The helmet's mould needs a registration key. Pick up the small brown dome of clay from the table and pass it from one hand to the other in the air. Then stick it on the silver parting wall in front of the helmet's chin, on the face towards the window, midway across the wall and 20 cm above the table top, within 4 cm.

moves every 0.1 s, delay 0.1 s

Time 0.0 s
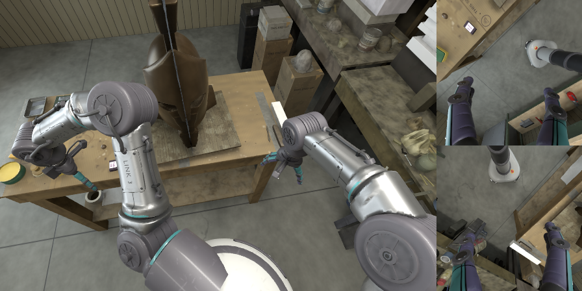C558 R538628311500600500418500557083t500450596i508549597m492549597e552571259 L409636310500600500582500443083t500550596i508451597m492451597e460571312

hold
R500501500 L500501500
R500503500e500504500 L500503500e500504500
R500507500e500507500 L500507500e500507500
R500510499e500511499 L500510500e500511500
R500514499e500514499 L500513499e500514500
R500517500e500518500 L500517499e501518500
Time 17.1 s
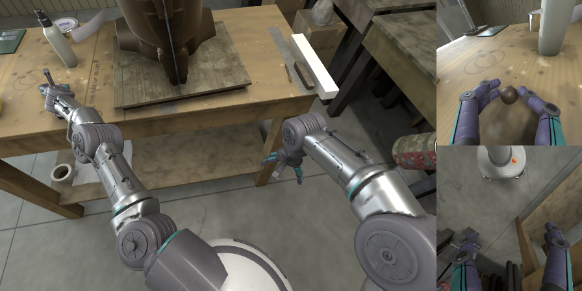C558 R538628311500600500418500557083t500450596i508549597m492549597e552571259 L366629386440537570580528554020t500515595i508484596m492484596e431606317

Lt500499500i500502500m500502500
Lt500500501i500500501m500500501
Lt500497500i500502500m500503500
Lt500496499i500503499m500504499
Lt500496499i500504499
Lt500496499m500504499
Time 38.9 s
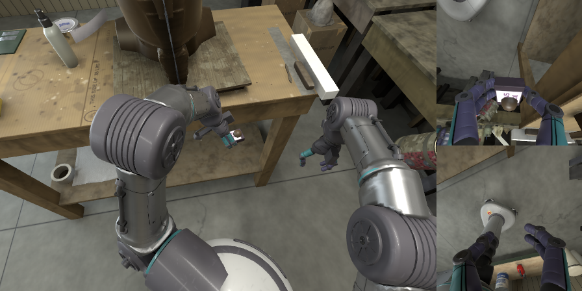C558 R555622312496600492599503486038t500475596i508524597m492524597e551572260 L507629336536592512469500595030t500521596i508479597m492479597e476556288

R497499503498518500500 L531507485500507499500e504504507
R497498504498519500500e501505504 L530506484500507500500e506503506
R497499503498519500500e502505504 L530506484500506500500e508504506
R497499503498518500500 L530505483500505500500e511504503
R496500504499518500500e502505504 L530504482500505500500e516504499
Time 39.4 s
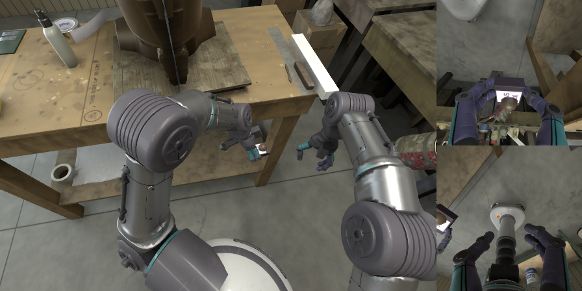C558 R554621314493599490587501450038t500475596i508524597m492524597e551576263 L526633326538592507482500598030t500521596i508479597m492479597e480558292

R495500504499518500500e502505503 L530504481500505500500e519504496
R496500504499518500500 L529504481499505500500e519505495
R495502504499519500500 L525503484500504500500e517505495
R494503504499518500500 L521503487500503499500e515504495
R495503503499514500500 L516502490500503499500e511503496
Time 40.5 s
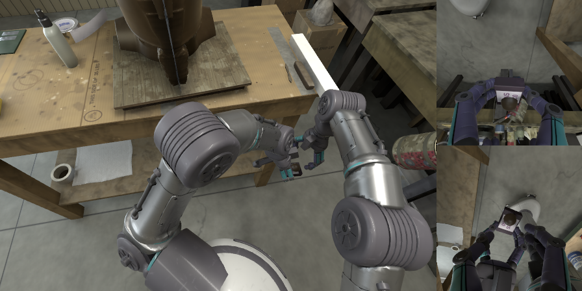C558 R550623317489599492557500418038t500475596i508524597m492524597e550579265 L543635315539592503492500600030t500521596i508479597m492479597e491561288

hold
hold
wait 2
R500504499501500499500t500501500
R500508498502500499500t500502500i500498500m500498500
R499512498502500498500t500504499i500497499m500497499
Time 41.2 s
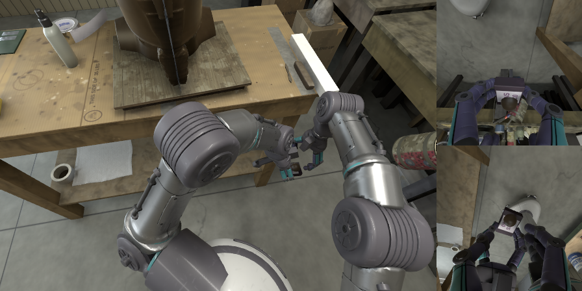C558 R550625317490599493557500418037t500476596i508524597m492524597e550577265 L543635315539592503492500600030t500521596i508479597m492479597e491561288

R498515499502500498500t500502500i500499500m500499500
R499515499t500502500i500498500m500498500
R500512499t500506499i500495500m500495500
R500509499t500501500i500499500m500499500
R499506500t500499500
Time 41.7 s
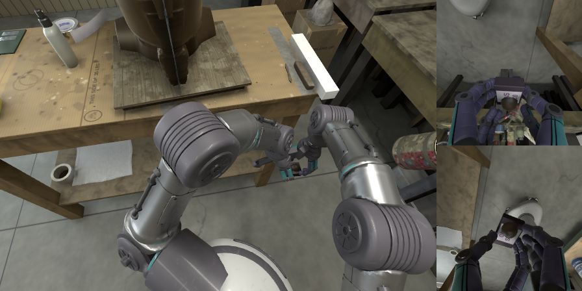C558 R549632316491599495557501418027t500481596i508520597m492520597e549577264 L543635315539592503492500600030t500521596i508479597m492479597e491561288

R500503500i500501500m500501500
R500501500
hold
Rt500502500i500499500m500499500
Rt500505500i500495500m500495500
hold
Rt500505500m500495500
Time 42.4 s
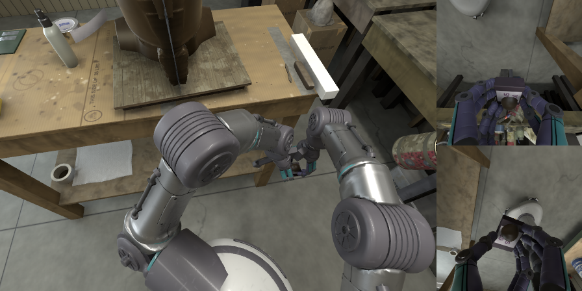C558 R549633317491599495557501418026t500482596i508519597m492518597e549577265 L543635315539592503492500600030t500521596i508479596m492479597e491561288

Rt500505500i500495500m500495500
Rt500505500m500496500
Rt500505500i500496500m500495500
Rt500499500i500495500m500495500
Rt500499500m500500501
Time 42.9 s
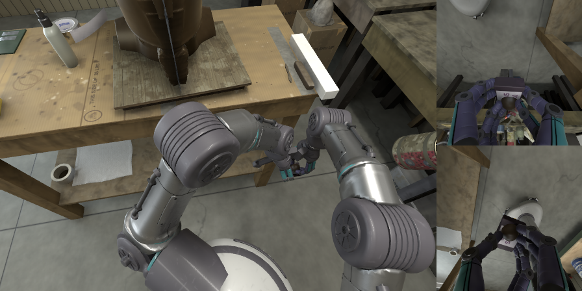C558 R549633317491599495557501418015t500487596i508514597m492513597e549577265 L543635315539592503492500600030t500521596i508479596m492479597e491561288

Rt500504498i500498499m500498499
Rt500510497i500497499m500496498
Rt500511496i500496498m500494497
Rt500509497i500495498
Ri500494498
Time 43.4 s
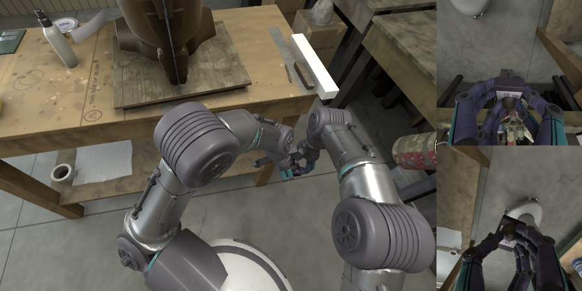C558 R549633317491599495557501418013t500488596i508513597m492512596e549577265 L543635315539592503492500600030t500521596i508479596m492479597e491561288

hold
Rm500494498
hold
Rm500493498
Rt500509497i500493498
R500499500
hold
R500498500
Ri500493497m500492497
R500498500
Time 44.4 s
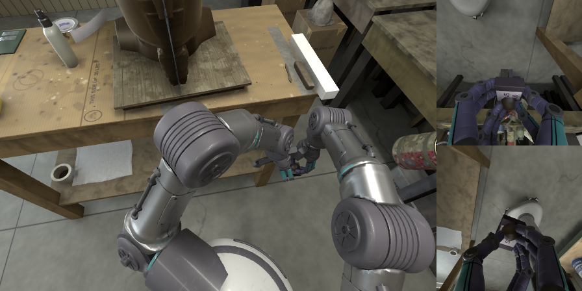C558 R549632317491599495557501418012t500489596i508512597m492512597e549577265 L543635315539592503492500600030t500521596i508479596m492479597e491561288

R500498500t500509496
R500497499
R500496499
R500495500
R500495500t500510496i500492497m500491497
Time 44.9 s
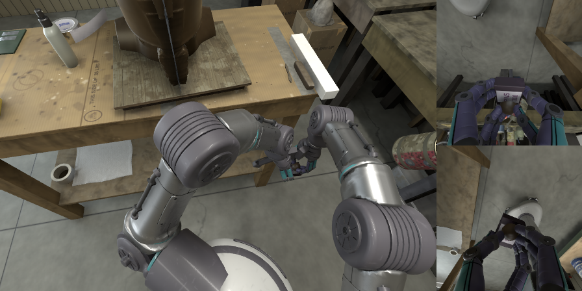C558 R549630317491599495557501418012t500489596i508512596m492512597e549577264 L543635315539592503492500600030t500521596i508479596m492479597e491561288

R499495500
hold
hold
hold
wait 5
L489501505500496500500
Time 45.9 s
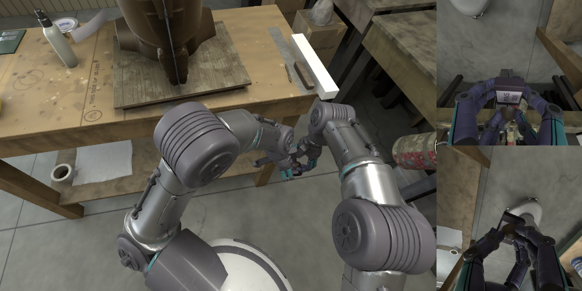C558 R549629317491599495557501418012t500489596i508512596m492512597e549577264 L543635315539592503492500600030t500521596i508479596m492479597e491561288

L477502511500491500500
L465503516500487500500
L457504519500484500500
L453503520500483500500
L453499520500482500500m500511497
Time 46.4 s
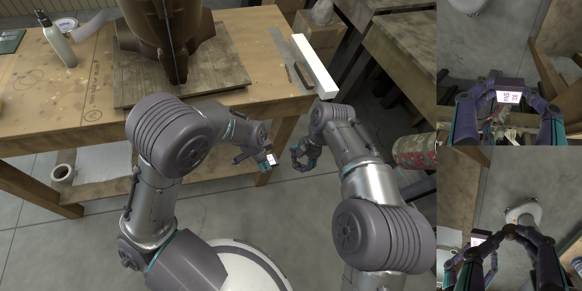C558 R549629317491599495557501418012t500489596i508512596m492512597e549577264 L524637324537592512468500595030t500521596i508479596m492479597e480558291

L454494519500482501500
L456490517500482501500t500488497e482493489
L459485514500483500500t500486496i500510498m500512497e487493485
L461483512500485501500t500488497i500509498m500511497e507494477
L462480513500484501500e525497474
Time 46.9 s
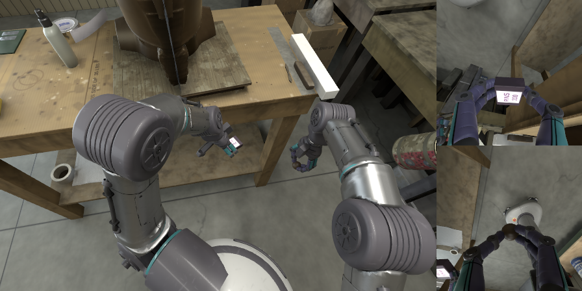C558 R549629317491599495557501418012t500489596i508512596m492512597e549577264 L501631333530593523440500580030t500521596i508479596m492480597e474554284

L461476514501483500500e524500479
L459474514501483499500e513500487
R500499500500500499500 L458475513500482500500e504500495
L458476513500482500500e501500500
L457476514500482500500e500501504
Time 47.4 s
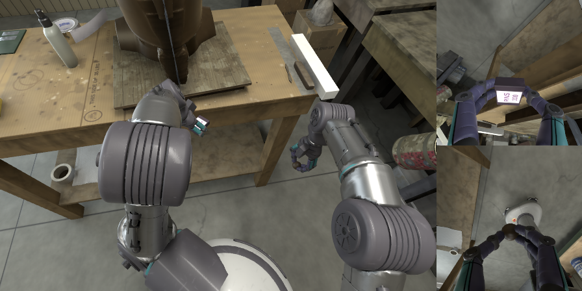C558 R549629317492600495557500418012t500489596i508512596m492512597e549577264 L478618341522592532417500556031t500521596i508479596m492480596e480554278

L457476514500482500500e497501508
L457475514500482501500e494501510
L458475514500482501500e492501512
L458476514500482500500e494503517
L457477513500482500500e494505521
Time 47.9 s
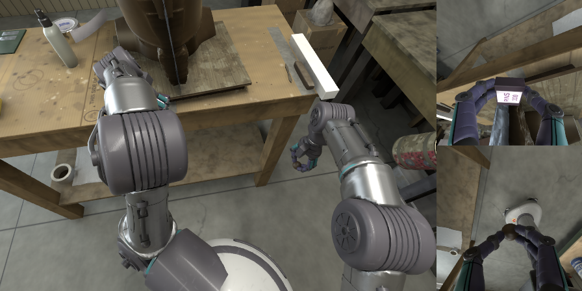C558 R549629317492600495557500418012t500489596i508512596m492512597e549577264 L455605349510592537403500526031t500521596i508479596m492480596e477555285

L456478513500482500500e488505522
L454484512500484500500e480505521
L451493511500486500500e475506521
L450503509500488500500e472508519
L451512506501491501500e470510517
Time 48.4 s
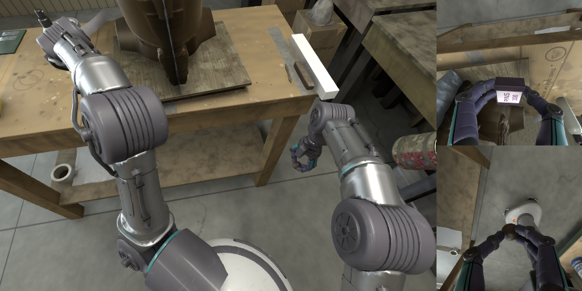C558 R549629317492600495557500418012t500489596i508512596m492512597e549577264 L429599355500592538400501498031t500521596i508479596m492480596e465558296

R500500499 L453518504501493501500
L454521503500494500500
L454523503500494500500
L454524503500494500500
L454524503500495500500
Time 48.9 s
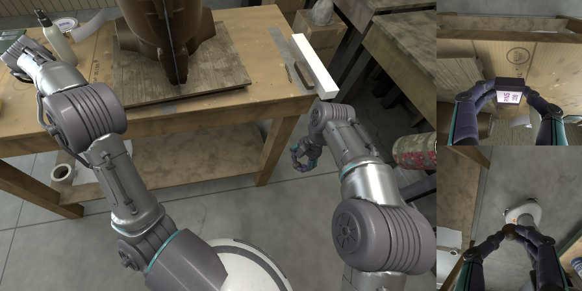C558 R549629317492600495557500418012t500489596i508512596m492512597e549577264 L404610357495592538401500486031t500521596i508479596m492480596e447567303

L455525502500495500500
L460524502500495501500
Rm500490496 L468522502500496501500
L479520501
L491518500501499500500
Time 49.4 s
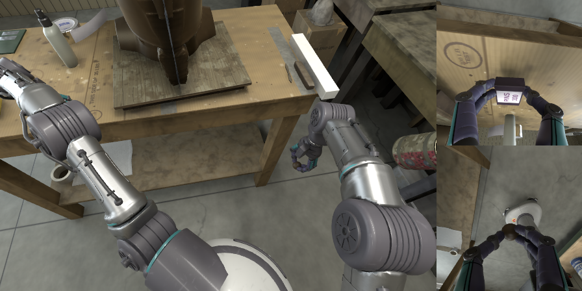C558 R549629317492600495557500418012t500489596i508512596m492512597e549577264 L385623358492593537402500479031t500521596i508479596m492480596e432581307

L498513500
L500508500
L500505500
Li500508499m500510498
L501500500t500494499i500504499m500505499
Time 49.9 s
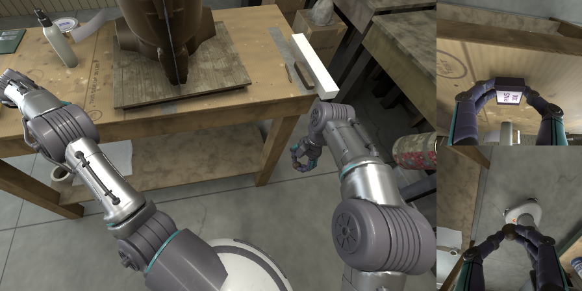C558 R549629317492600495557500418012t500489596i508512596m492512597e549577264 L384628358492592538402500478031t500521596i508479596m492480596e431582307

Lt500501500i500501500m500500501
Li500499500m500499500
hold
Lt500501500i500499500m500499499
Li500498500m500498500
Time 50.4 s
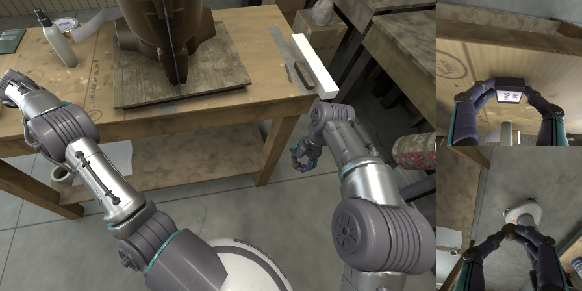C558 R549629317492600495557500418012t500489596i508512596m492512597e549577264 L384628358492592538402500478034t500523596i508478597m492478597e431582307

Lt500506500i500495500m500495500
Li500494500m500494500
Li500496500
hold
Li500499500
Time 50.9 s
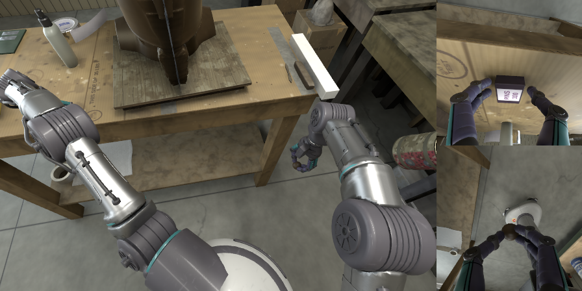C558 R549629317492600495557500418012t500489596i508512596m492512597e549577264 L384628358492592538402500478045t500529596i508472597m492472597e431582307

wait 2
R498498499500500502500 L503489496499501500500t500501500i500499500m500499500e506495502
R497496498500500503500 L508478493498502500500i500498500m500498500e513488501
R496493496499500504500 L523472491496507499500t500501500e520479498
R494491495499500505500e506496496 L536472490494512498500t500501500i500498500e526474495
R492489495499500507500 L544475490492515498500t500501500
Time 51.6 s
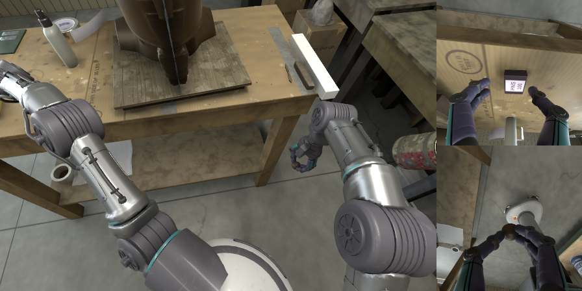C558 R548627315487599494557502418012t500489596i508512596m492512597e550575263 L391619355495594534401500485048t500530596i508471597m492470597e439574307

R491488494499500508500 L546478490491516498500t500502500m500499500
R491487494499501508500 L546479491491516498500i500499500
R491487493499501508500 L546479491491516498500i500499500m500498500
R490488493499500509500 L547480490490516498500e530487495
R490488494499500508500 L547481490491516498500t500501500i500499500e530489494
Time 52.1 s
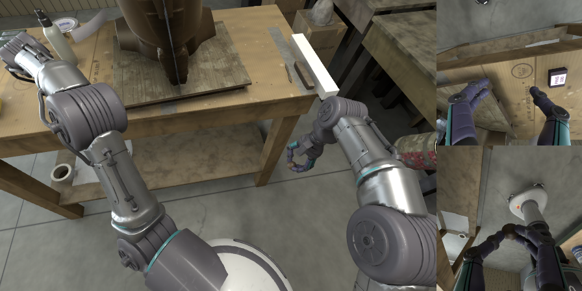C558 R543621313474596493555508417012t500489596i508512596m492512597e552573261 L413608350505598520401503512051t500532596i508469597m492470597e452565303

R491487494499500508500 L547484489491516498500e528490492
R491487493499500508500 L546486487492516498500e526491489
R490487493499500508500 L546489485492517497500e526492488
R490487494499500509500 L547492484492517497500e526494487
R491488494499500509500 L547494483492516497500e526495486
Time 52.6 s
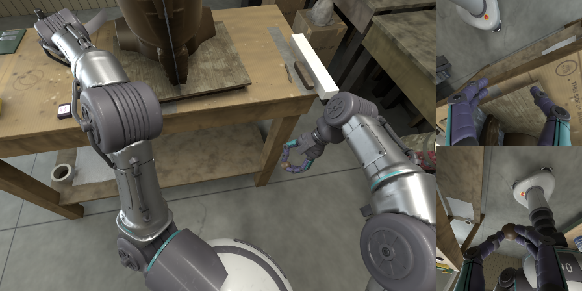C558 R537614309459591491553516417012t500489596i508512596m492512597e555570257 L441600342513599499410512543053t500533596i508469597m492468597e470559297

R491488493499500508500 L546494483492516497500e525496486
R490487493499500508500 L546494483492516497500e524498486
R490488494498500508500 L546495483493517497500e523499486
R491488494498500508500 L546495483493517497500
R491487493499500508500 L544495484492516497500e511498486
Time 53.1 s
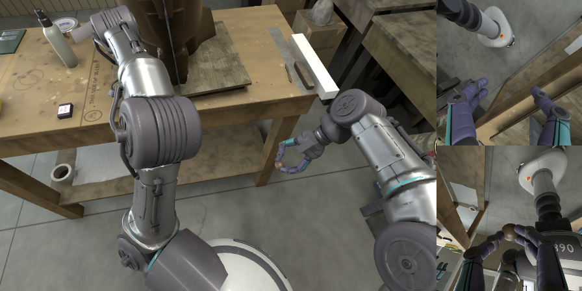C558 R532607305445583489550522416012t500489596i508512596m492512597e556568255 L467597333514597481428523566053t500533596i508469597m492468597e483558289

R490487493499500509500 L540494485492515495500e500496489
R490488494499500509500 L536493487492515494500e497497493
R490488494499500508500 L531494489492515492500e495498499
R490488493499500508500 L526494490492514491500e492498502
R490487493499500508500 L522493491491513490500e489499505
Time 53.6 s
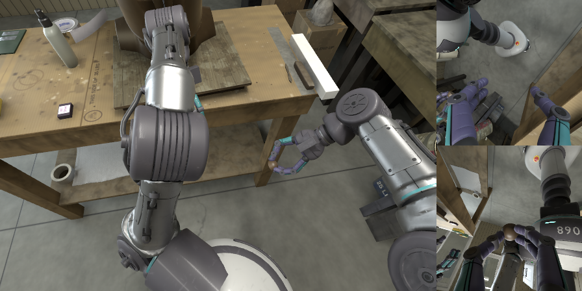C558 R526600302433573487546528416012t500489596i508512596m492512596e558567252 L487594325516591462453541578053t500533596i508469597m492468597e482557286

R491488494499501508500 L522493492491513490500e489500508
R492490495499500507500 L522494492491513490500e490501509
R493491496499500506500 L522494492492512490500e489502511
R495493496499500504500 L521494492492512490500e485503514
R496495497500500503500 L521494492491513490500e482505518
